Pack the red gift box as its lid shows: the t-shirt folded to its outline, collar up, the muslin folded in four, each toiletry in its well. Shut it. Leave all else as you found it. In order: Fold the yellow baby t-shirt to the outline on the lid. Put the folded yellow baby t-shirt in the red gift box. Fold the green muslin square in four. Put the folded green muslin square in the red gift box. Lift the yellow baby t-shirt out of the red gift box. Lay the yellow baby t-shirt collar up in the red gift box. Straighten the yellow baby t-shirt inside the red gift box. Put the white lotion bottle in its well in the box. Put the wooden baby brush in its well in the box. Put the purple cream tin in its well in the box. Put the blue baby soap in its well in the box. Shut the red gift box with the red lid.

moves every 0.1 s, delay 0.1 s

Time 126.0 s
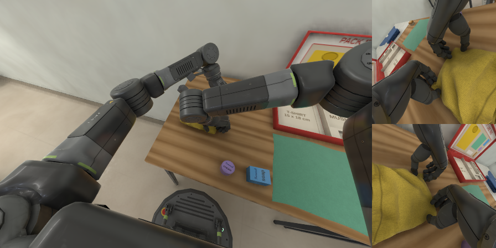C556 R524611316499600500590501544027t515526624i521568625m504568626r487568622l472570609e573537290 L532612343499600501431498572018t516470623i521436625m504436625r488441622l472439609e457569317

R500502499500500500500 L499502499501500501500
R500503498501500498500 L500503499504500504500
R500503498501500496500 L500503499506500506500
R500502498501500497500 L500502499505500505500
R500502499 Lt499502501
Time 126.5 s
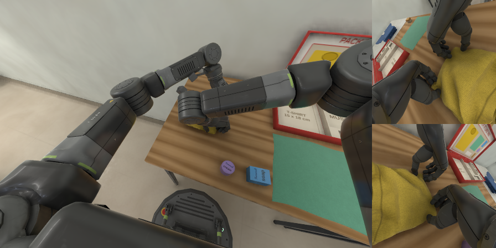C556 R524611316502600501590498544027t515526624i521568626m504568626r487568622l472570609e572537290 L532612343495600506431492572019t516470623i521436625m504436625r488441622l472439609e458568317

hold
Rt500501500i500499500m500499500r500496500l500497500 Lm500500501
Rt501506499i500496499m500498499r500493500l500494500 Li500499500r500497500l500497500
Rt501511498i500494499m500496499 L498503501i500498500m500498500r500494500l500494500
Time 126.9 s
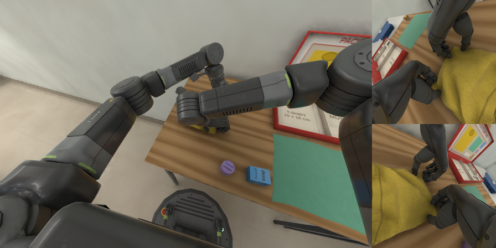C556 R524611316503600502590497544026t515526624i521567626m504567626r487566622l472569609e571537290 L532612343493599508431490572020t515471624i521436625m504436625r488441622l472439609e458567317

Rt501511498i500494499l500496500 Lm500497500r500493500l500493500
R500503499t501513496i500492498m500496499 Lt500499500i500499500m500499500r500496500l500496500
Rt501512496i500491498m500496499r500498500l500497500
Rt501512496i499491498m500495499 Lr500503500l500503500
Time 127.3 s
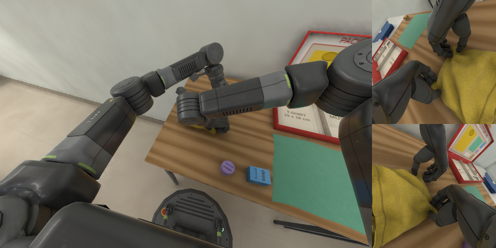C556 R524611316503600502590497544009t516538622i521562624m504563624r487561622l472563609e571537290 L532612343493599508431490572020t515470624i521435625m504434625r488435622l472432609e458567317

Rr500498500 Lt500493498i500503499m500502499r500505500l500505500
Rt500504499r500498500l501498500 Lt501484495i500507498m500504498
Rt500501500i500495499r500497500l501497500 Lt502478493i499511497m500506498
Lt503476490i499513496m500506497
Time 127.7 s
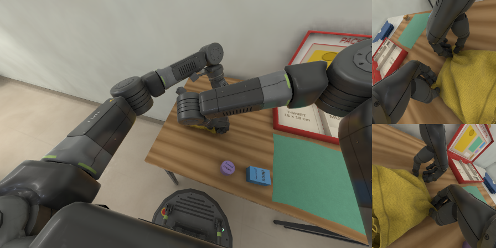C556 R524611316503600502590496544002t516543621i520560624m504560624r487559622l472561609e571537290 L532612343493599508431490572010t516462622i521438624m504437624r488439622l472437609e458567317

R499503497 L498503500i499512496m500506498r500501500l501501500
Rt500501500m500498500r500499500 Lt502485493r500502500l501502500
R499503498t500500501i500496499 Lt502487495i500511497
Rt500504499i500494498m500497499 Lt502485493i500513496m500506498l500502500
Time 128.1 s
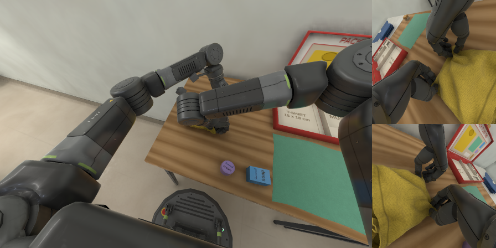C556 R524611316503600502590496544003t516542621i521560625m504559625r487556622l473558609e571537290 L532612343493599508431490572001t516455620i520439624m504439624r488441622l473439609e458567317

Rt501509497i499491498m500496499r500499500l500499500 Lr500501500
Rt501515493i499488496m501494498 Lt502483492i499514495m500506498r500502500l500502500
R499502498t502517492i499486495m501494498 Li499515495m501506498
Rt502519491i499485494m501493497r500499500l500498500 L498503501
Rt502520490 Lt502482492m501507498r500501500
R499503498i499484494m500492497r500498500 Ll500501500
Ri500484494 Lt502482491i500516494r500501500
Lm500508497r500501500l500501500
Rt502521490l500499500 Lt502481490i499517494r500501500l500501500
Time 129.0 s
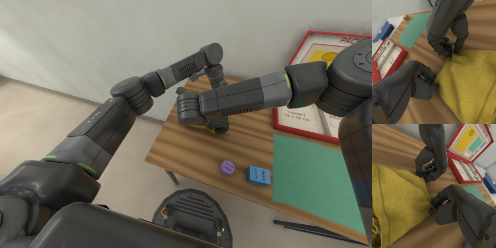C556 R524611316503600502590496544000t516543621i521559625m504558625r487553622l473556609e571537290 L532612343493599508431490572000t517455621i522439625m504441625r488444622l473442609e458567317

Rt502521490i499483494
hold
Rm500491497r500499500 Lr500501500
Rl500499500 L498503501i500517494l500501500
Rt503522489i500483493
Ri500482493m501491496r500499500
Rl500499500 Li499517494
Lt502480490
Rt502523489
Li499517494m500508497
R498499498 L497500501500499500500r500501500
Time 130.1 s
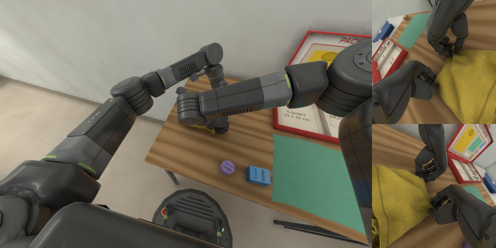C556 R525611316503600502590496544000t517543622i522558625m504558625r487552622l473553609e571537290 L532612343493599508431490572000t517455621i521440625m504441625r488446622l473444609e458567317

R497495499499500501500m500490496r500499500 L496495501499499499500
R497490499 L496490501499500499500t502479490i498518493l500501500
R497486499499500501500 L496486501499500499500m501507497r500501500
R498484499i498482493 L497483500498500498500
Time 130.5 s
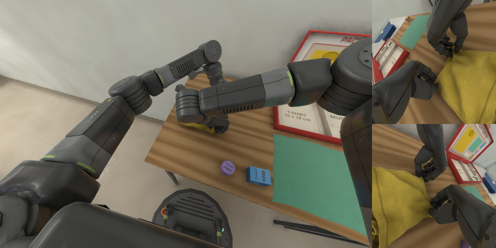C556 R524609316502600501590497544000t517543622i522558625m504558626r487551622l473553609e571536289 L531609343494600506431491572000t516454621i521440626m504444624r488446622l472444609e457567317

R498484499499500501500t502524488 L497482500498500498500i499519493l500501500
R498484500l500499500 L497483500498500498500
R497483500499500501500e498486497 L497483500498500498500m500507497
R497484500e497482496 L497484500
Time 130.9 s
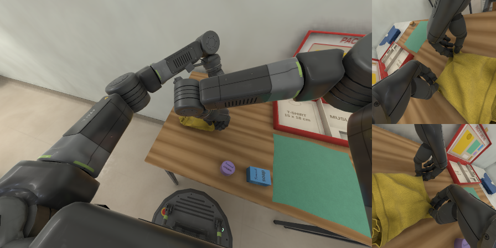C556 R523602316501600500590499544000t517543622i522557626m504557626r487551622l472553609e572533289 L530603343497600503430496572000t516454621i520439626m504444624r488447622l472445609e456564318

R498485500500500501500m501490495e497481495 L497484500498500499500t503479489r500501500
R498486500e500487496 L497485500498499498500
R498487499500500501500e500491497 L498487499
R499492499 L498492499499500499500
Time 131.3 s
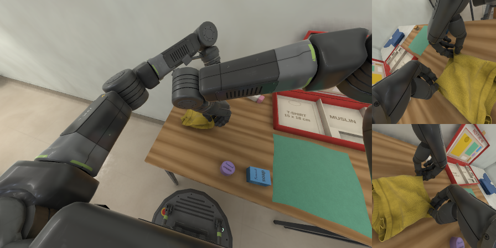C556 R522596316500600500590500544000t517543622i521558626m505557626r487551622l472552609e571526287 L529597344499600501430499571000t516454621i520439626m504445624r488448622l472446609e455562318

hold
hold
L501500499
hold
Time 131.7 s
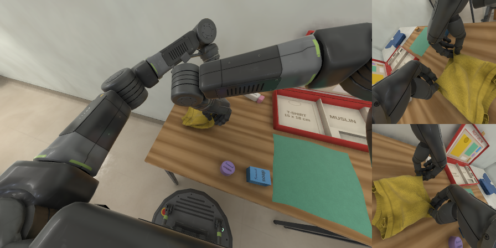C556 R521595317499600499590501544000t517543622i521558626m505557626r487551622l472552609e571524286 L528595344500600500430500572000t516454621i520439626m504445624r488448622l472446609e455562318

hold
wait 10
R500498499 L500498499
R499492499 L499492499
R498485500 L498484499
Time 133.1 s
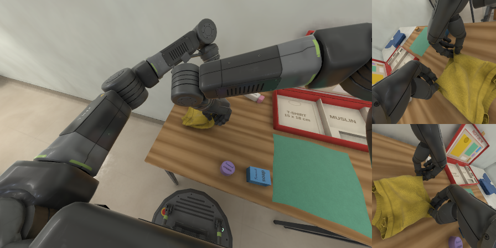C556 R521595316499600499590501544000t517543622i521558626m505557626r487551622l472552609e571524286 L528595344500600500430500572000t516454621i520439626m504445624r488448622l472446609e455562318

R497480500e496483494 L497479499
R497478499e494478492 L497478500
R497478499e495480492 L497478500
R497476500e497484493 L498476500
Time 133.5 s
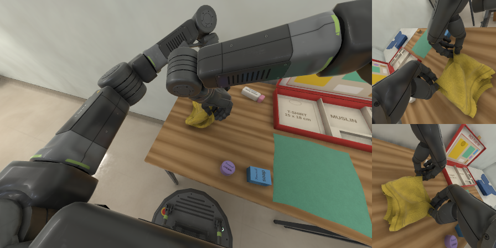C556 R520587317499600500590501544000t517543622i521558626m505557626r487551622l472552609e569518284 L527587344500600500430500572000t516454621i520439626m504445624r488448622l472446609e454558318

R498476500e496483492 L498477499
R498475500499499500500e495479489 L497475499
R499474500500498500500e497479488 L498473499500499500500
R500473499500498500500e501486491 L498473499500497501500
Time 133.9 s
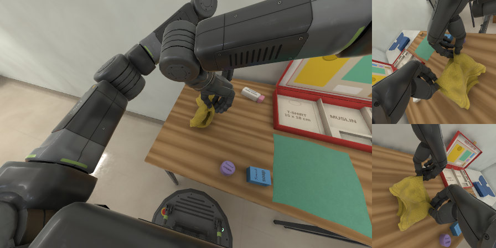C556 R519577317499600499589501545000t517543622i521558626m505557626r487551622l472552609e568510280 L526577344500600500430500571000t516454621i520439626m504445624r488448622l472446609e455553318

R502472498500498500500 L499472499500497500500
R503473498500497500500 L499473499500497500500
R504477499500494500500 L498477499500494500500
R505481499500491500500 L497481500501491500500
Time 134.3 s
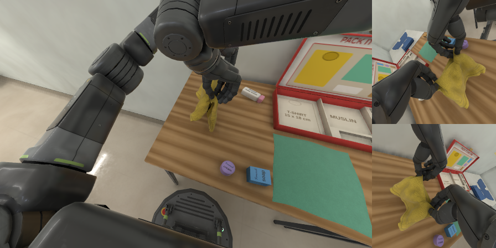C556 R520566317499600499587501550000t517543622i521558626m505557626r487551622l472552609e570504276 L525566344500600500426500567000t516454621i520440626m504445624r488448622l472446609e455546318

R507486498500488500500 L495487500501488500500
R508490498501486500500 L495490499500486500500e482497501
R509492498501485500500 L495491498500485500500
R509492498500485500500 L495491498500485500500
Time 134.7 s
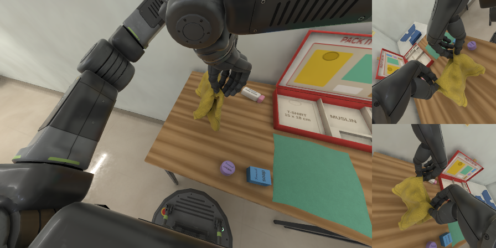C556 R523562317500600499578501563000t517543622i521558626m505557626r487551622l472552609e575503273 L524562344500600500416500554000t516454621i520440626m504445624r488448622l472446609e450545319

R510491499500485500500 L495491498500485500500t503479489
R510491500500485500500 L494492498500485500500
R509491500500485500500 L494492497500485500500
R509491500500484500500e520501490 L495491497500484500500
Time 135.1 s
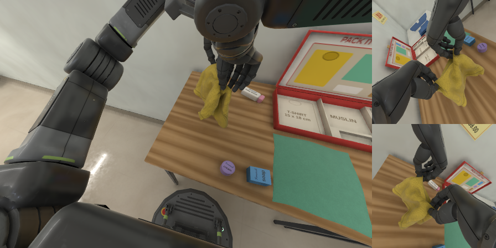C556 R526558317500600499562501578000t517543622i521558626m505557626r487551622l472552609e583503270 L521559344500600500406500535000t516454621i520440626m504445624r488448622l472446609e443544319

R509492500500484500500 L495491496500484500500
R509492500501485500500 L495491496500485500500
R509492501500485500500 L495492495500485500500
R509492502500485500500e521513495 L495492496500485500500
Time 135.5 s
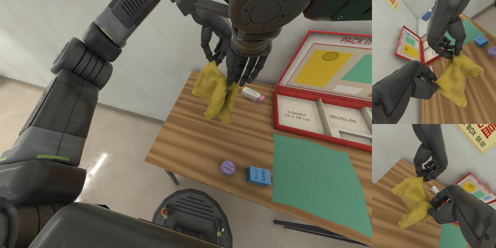C556 R530556317500600499544501590000t517543622i521558626m505557626r487551622l472552609e592504266 L519556343500600500401500514000t515454621i520440626m504445624r488448622l472446609e436543318

R508494502500485500500 L496495495500485500500l500501500e485494497
R508498502500485500500 L496498495501485500500
R508498503501486500500 L496498494501485500500
R507499503500486501500 L496499493500486500500
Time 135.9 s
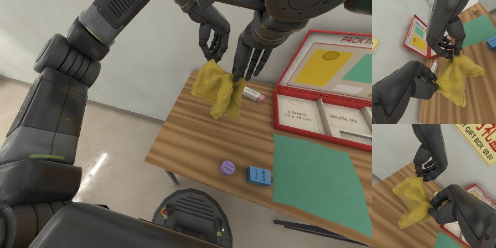C556 R533554319500600499523501597000t518543622i521558626m505557625r487551622l472552609e599509264 L517554341500600500400500492000t515454621i520440626m504445624r488448622l472446609e430541317

R507499503500486501500 L496499494500486500500
R507499503500486500500 L497499494500486500500
R506499503500486500500 L497498494500487500500
R505499503500487500500 L497499493500487500500
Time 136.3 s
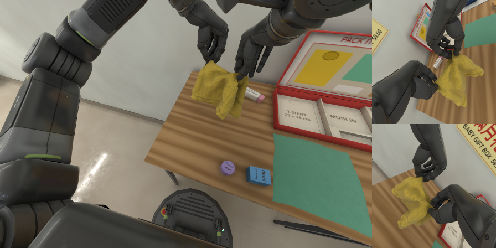C556 R536554320500600499503501600000t518543622i521558626m505557625r487551622l472552609e606513262 L516554339500600500404500472000t515454621i521440626m504445624r488448622l472446609e426540316

R505499504501488500500 L497499494500487500500
R505499504501488500500 L497499494500488500500
R505499504500488500500 L498499494500488500500
R504499503500488500500 L498499494500488500500
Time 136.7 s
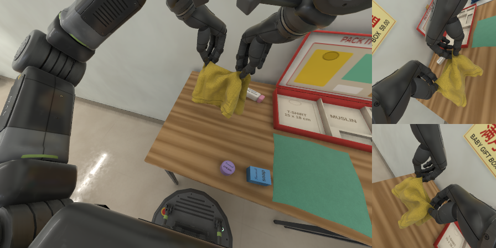C556 R538554322500600499485501599000t518543622i521558626m505557625r487551622l472552609e610518261 L515554337500600500411500455000t515454621i521440626m504445624r488448622l472446609e423538315

R504498503500489500500 L499499494500489500500
R503499503500490500500 L499499494501490500500
R503499503500490500500 L499499494501490500500e499492498
R502499503500491500500 L499498494500491500500
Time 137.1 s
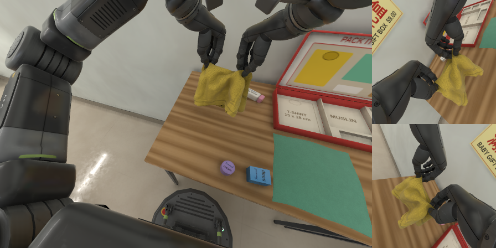C556 R540554324501600499470501595000t518543622i521558626m505557625r487551622l472552609e612521260 L515554335500600500419500442000t515454621i521440626m504445624r488448622l472446609e422537315

hold
R501499500 L500499498500498500500
R500499499
L499499499
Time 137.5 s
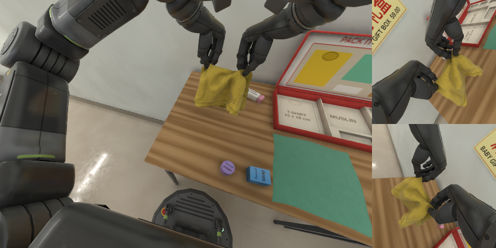C556 R540554325500600499464501593000t518543622i521558626m505557625r487551622l472552609e613523260 L514554334500600500423500436000t515454621i521440626m504445624r488448622l472446609e422535314

hold
hold
hold
R499499498500499500500 L499499499
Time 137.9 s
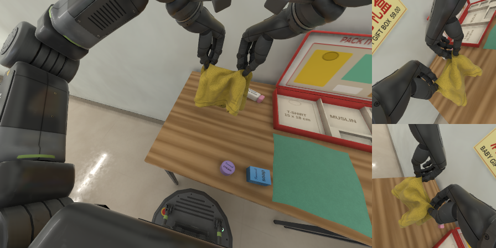C556 R540554325501600499464501593000t518543622i521558626m505557625r487551622l472552609e613523260 L514554334500600500423500436000t515454621i521440626m504445624r488448622l472446609e422535314

hold
L499499498
R499499499
hold
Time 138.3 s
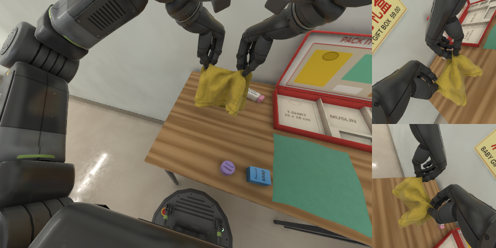C556 R540554325500600499463501593000t518543622i521558626m505557625r487551622l472552609e613523260 L514554334500600500423500436000t515454621i521440626m504445624r488448622l472446609e422535314

hold
hold
hold
hold
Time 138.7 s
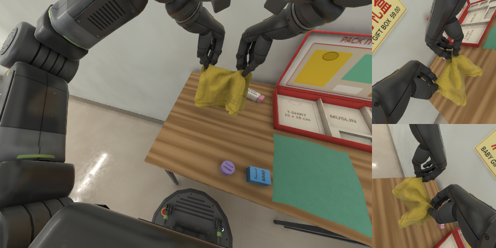C556 R540554325500600499464501593000t518543622i521558626m505557625r487551622l472552609e613523260 L514554334500600500423500436000t515454621i521440626m504445624r488448622l472446609e422535314

hold
hold
hold
hold
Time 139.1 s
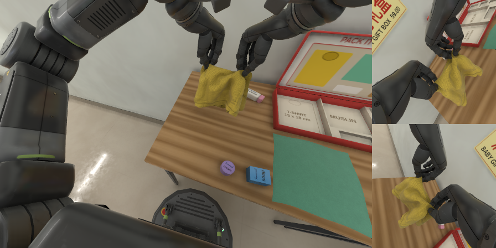C556 R540554325500600499464501593000t518543622i521558626m505557625r487551622l472552609e613523260 L514554334500600500423500436000t515454621i521440626m504445624r488448622l472446609e422535314

hold
hold
B500498500
B499491500
B498481500
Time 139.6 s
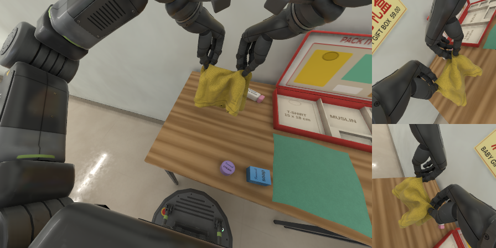C556 R540554325501600499464501593000t518543622i521558626m505557625r487551622l472552609e613523260 L514554334500600500423500436000t515454621i521440626m504445624r488448622l472446609e422535314

B497471500
B496461500
L503499498500500501500 B495452499
L501499499 B494445500
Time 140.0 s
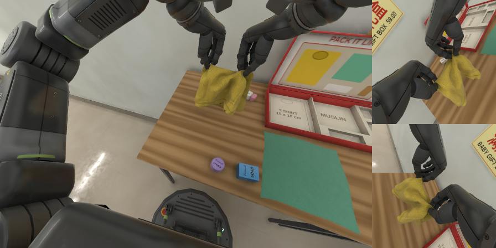C556 R541554325501600499464502593000t518543622i521558626m505557625r487551622l472552609e614523260 L515554334500600500423500436000t515454621i521440626m504445624r488448622l472446609e423535314

B494440500
B494436500
B493435499
B493434499
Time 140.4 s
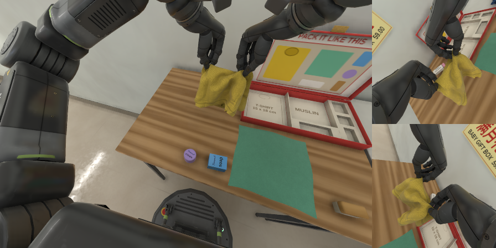C556 R540554325500600499464501593000t518543622i521558626m505557625r487551622l472552609e613523260 L514554334500600500423500436000t515454621i521440626m504445624r488448622l472446609e422535314

B494437500
B494439500
B494445500
B495452500
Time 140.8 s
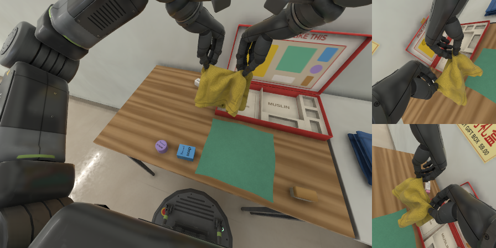C556 R540554325500600499464501593000t518543622i521558626m505557625r487551622l472552609e612523261 L514554334499600500423500436000t515454621i521440626m504445624r488448622l472446609e422535314

B496461500
B497470500
B498480499
B499490500
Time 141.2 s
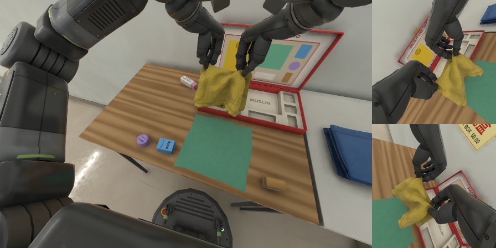C556 R539554325500600499463501593000t518543622i521558626m505557625r487551622l472552609e611523261 L514554334499600500423500436000t515454621i521440626m504445624r488448622l472446609e421535314

hold
hold
hold
hold
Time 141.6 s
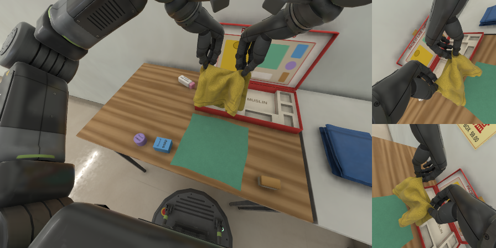C556 R540554325501600499464501593000t518543622i521558626m505557625r487551622l472552609e613523261 L514554334500600500423500436000t515454621i521440626m504445624r488448622l472446609e422535314

hold
hold
hold
hold
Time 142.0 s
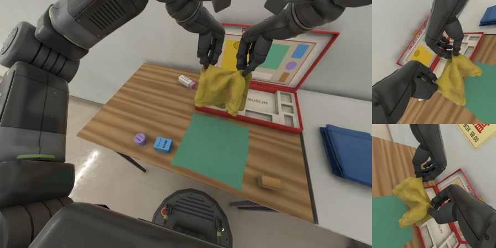C556 R540554325500600499464501593000t518543622i521558626m505557625r487551622l472552609e613523260 L514554334500600500423500436000t515454621i521440626m504445624r488448622l472446609e422535314

hold
hold
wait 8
R501499503503500499500 L501499503503500499500
R502499507505500498500 L502499508505500498500
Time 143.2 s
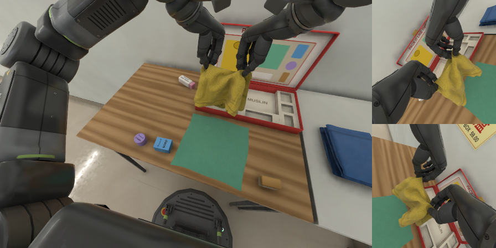C556 R540554325501600499464501593000t518543622i521558626m505557625r487551622l472552609e613523260 L514554334500600500423500436000t515454621i521440626m504445624r488448622l472446609e422535314

R504500510507500498500 L503500511507500498500
R504500512508500498500 L503500512508500497500
R504500513508500497500 L504500512508500497500
R504500513509500497500 L504500513508500497500
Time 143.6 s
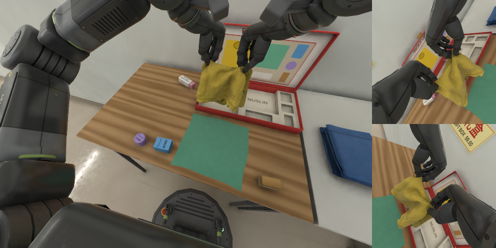C556 R542554330504600509464493593000t518543622i521558626m505557625r487551622l472552609e613524260 L516554339503599510423509437000t515454621i521440626m504445624r488448622l472446609e421536314

R504500514509500497500 L504500514509500497500
R505500514509500497500 L504501515510500497500
R505500515510500497500 L505500515510500496500
R505501515511500497500 L505501516510500496500
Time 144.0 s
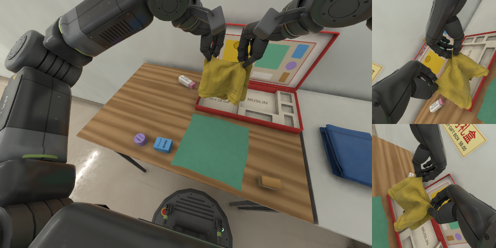C556 R544555338509597523463482591000t518543622i521558626m505557625r487551622l472552609e614526261 L518555347508597524424522439000t515454621i521440626m504445624r488448622l472446609e421539314

R505502515511500497500 L504502516510500496500
R505503516510500497500e500504502 L504504516510500497500
R505505516510500496500e501504502 L505506516510500497500
R505507516511500496500 L505507516511500496500
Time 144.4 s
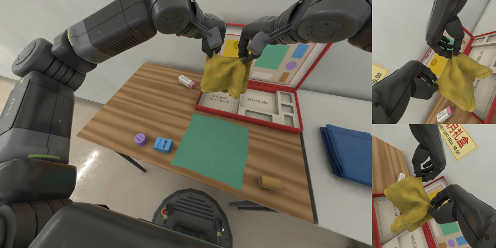C556 R546556345513593535462472588000t518543622i521558626m505557625r487551622l472552609e614527261 L520556354512593536425532443000t515454621i521440626m504445624r488448622l472446609e420542315

R505509515511500497500 L505508515511500496500e498511500
R505508515510500497500 L505508515510500496500
R505507514510500497500 L505507514510500497500
R505509515510500497500 L505509515510500497500
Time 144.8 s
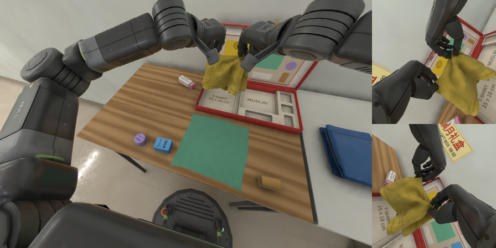C556 R549560352517586548460461583000t518543622i521558626m505557625r487551622l472552609e615531262 L522560361517586549427544448000t515454621i521440626m504445624r488448622l472446609e420546315

R505508515510500497500 L505508515509500497500
R505507514509500497500 L505507514509500496500
R505506512508500497500 L504506512509500497500
R504506511508500497500i498481492 L504506511508500497500
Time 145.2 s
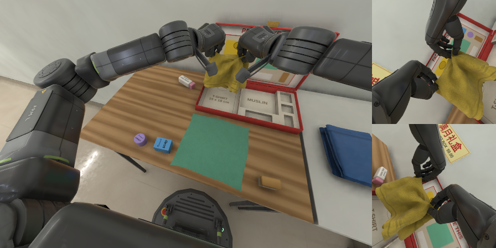C556 R551563359521578559458453577000t518543622i521558626m505557625r487551622l472552609e615537264 L525563368520578559429554455000t515454621i521440626m504445624r488448622l472446609e420552315

R504505511508500498500 L504505511507500497500
R503505510507500498500 L503505510506500498500m501507497
R502502506 L502503506504500499500
Li499519492
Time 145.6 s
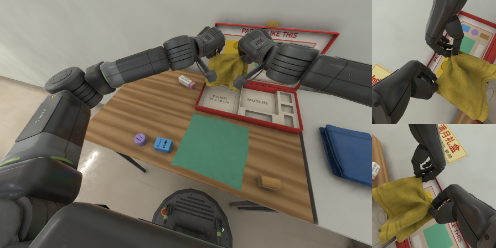C556 R553565364523571566457447573000t517544622i518558626m505557625r487551622l472552609e615542265 L526566373523571566430559460000t515454621i521440626m504444624r488448622l472446609e422558315

hold
L499498498
hold
hold
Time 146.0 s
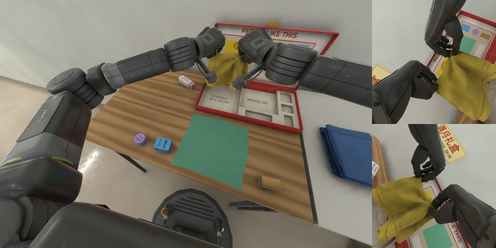C556 R553565364523571567457446572000t517544622i518558626m505557625r487551622l472552609e615543265 L527566373523571567431560460000t515454621i520440626m504445624r488448622l472446609e422559315

hold
hold
hold
hold
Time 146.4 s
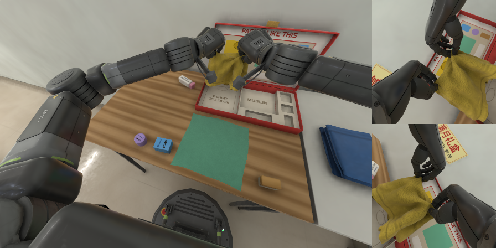C556 R553565364523571566457446572000t517544622i518558626m505557625r487551622l472552609e615543265 L526566373523571567431560460000t515454621i520440626m504445624r488448622l472446609e422559315

hold
hold
hold
hold
